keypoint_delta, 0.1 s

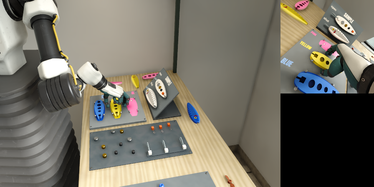R -141 621 897, -5 100 6, 98 4 19, 62, tips 15 9 124, 24 84 125, 6 89 125, -10 41 62, -22 40 56. Base. Camera 646, -2 53 85, 100 4 0

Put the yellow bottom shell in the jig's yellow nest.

R501496500494500499503501500t500500500i500501500m500501501r500500501l500500502 B500500500
